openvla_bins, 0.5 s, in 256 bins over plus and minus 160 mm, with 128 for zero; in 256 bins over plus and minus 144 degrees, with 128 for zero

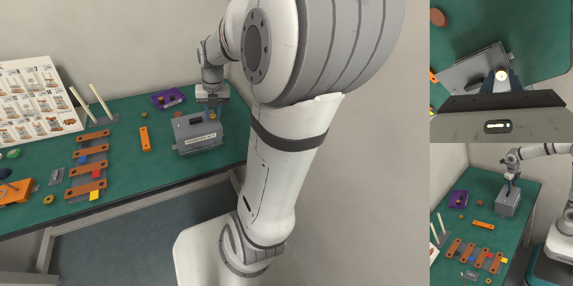R -7 -104 650, 0 64 77, 100 -3 2, 31. Camera 555, 0 -64 -77

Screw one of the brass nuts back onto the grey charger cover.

128 128 128 128 156 162 1
